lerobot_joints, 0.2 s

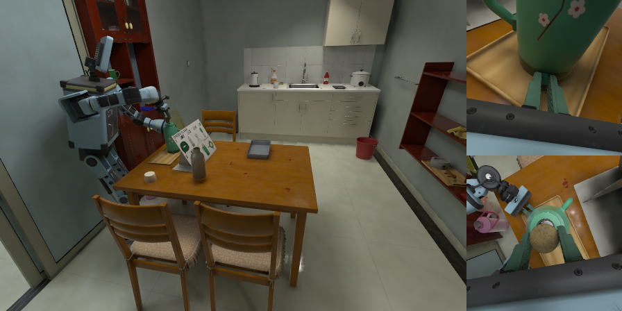R joints 113 16 -103 98 -93 57 32, 473 47 1060, 25 34 -91, 80 -59 0, 41. L joints 38 21 -30 57 -83 70 -97, 479 131 774, 4 -88 -46, -100 -5 0, 11. Torso joints 502. Base. Camera 728 -1796 1564, 13 89 -44, 99 -16 -3
{"right_j1.pos": 113.0, "right_j2.pos": 16.1, "right_j3.pos": -103.4, "right_j4.pos": 98.4, "right_j5.pos": -93.1, "right_j6.pos": 56.5, "right_j7.pos": 31.6, "right_grip.pos": 37, "left_j1.pos": 38.1, "left_j2.pos": 21.3, "left_j3.pos": -30.2, "left_j4.pos": 57.3, "left_j5.pos": -82.8, "left_j6.pos": 70.4, "left_j7.pos": -97.4, "left_grip.pos": 10, "t1.pos": 502.5, "forward.pos": 0.0, "left.pos": 0.0, "turn_left.pos": 0.0}

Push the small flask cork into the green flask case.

{"right_j1.pos": 111.5, "right_j2.pos": 14.1, "right_j3.pos": -103.7, "right_j4.pos": 95.6, "right_j5.pos": -93.8, "right_j6.pos": 55.8, "right_j7.pos": 31.1, "right_grip.pos": 18, "left_j1.pos": 38.0, "left_j2.pos": 21.4, "left_j3.pos": -30.2, "left_j4.pos": 57.5, "left_j5.pos": -82.9, "left_j6.pos": 70.2, "left_j7.pos": -97.2, "left_grip.pos": 0, "t1.pos": 502.5, "forward.pos": 0.0, "left.pos": 0.0, "turn_left.pos": 0.0}
